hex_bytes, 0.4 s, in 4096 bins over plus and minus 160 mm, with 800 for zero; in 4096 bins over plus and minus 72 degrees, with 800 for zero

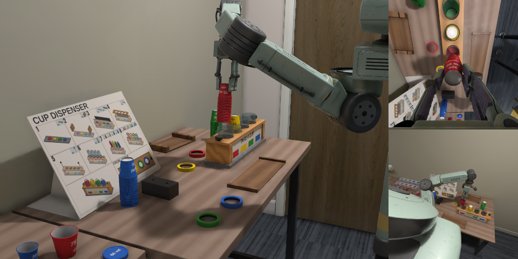R 105 231 1415, -6 99 -9, 86 0 -51, 40. Base. Camera 507, 0 26 96, 100 1 0

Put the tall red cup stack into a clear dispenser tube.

8D57F689C8087FB82BAF2800800800
